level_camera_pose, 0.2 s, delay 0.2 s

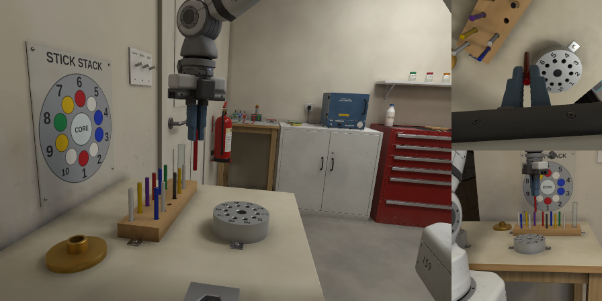R -59 86 580, 0 100 0, 83 0 56, 8. Camera 283, 1 20 98, 100 -5 0
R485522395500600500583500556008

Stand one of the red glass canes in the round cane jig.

R510522389500600500583500556000
